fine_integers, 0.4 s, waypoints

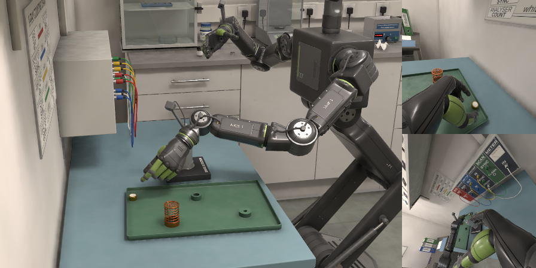R 355 -202 1145, -1 100 -6, 96 -1 -27, 96, tips 15 -12 123, 21 106 124, 4 106 125, -13 107 122, -28 104 102. L 739 264 876, 70 -23 -68, -32 -95 -1, 24, tips 15 -20 124, 15 -74 125, 6 -43 74, -10 -40 66, -22 -39 59. Base. Camera 987 1615 1519, -27 -89 -36, -96 29 0
35468,-20238,114499,-13718,-10460,-9688,9600,1494,-1202,12307,2111,10564,12424,394,10632,12533,-1255,10667,12163,-2815,10435,10223,73856,26412,87649,27308,-4566,11966,2377,1532,-1999,12443,1529,-7405,12535,645,-4345,7409,-980,-4012,6618,-2156,-3917,5939,0,0,0

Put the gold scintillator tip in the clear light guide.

35427,-20174,114509,-13713,-10475,-9690,9600,1492,-1200,12307,2113,10562,12425,393,10631,12533,-1256,10666,12164,-2816,10434,10224,76832,27650,84414,27785,-3775,11977,2427,1524,-2013,12442,1525,-7392,12536,645,-4370,7359,-981,-4010,6627,-2121,-3841,5867,-4,-21,1
